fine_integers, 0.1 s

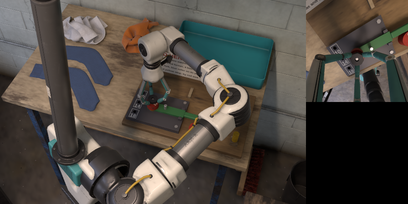R 444 151 95, 0 0 -100, -51 -86 0, 33, tips 0 -23 198, 20 11 198, -19 12 199. Camera -170 -567 1330, 39 46 -80, 75 -66 -1
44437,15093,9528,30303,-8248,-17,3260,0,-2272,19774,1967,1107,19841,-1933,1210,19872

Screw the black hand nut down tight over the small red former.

44328,15133,9644,28004,-14229,-42,1764,0,667,18686,-2142,-1075,17838,2017,-1227,17874
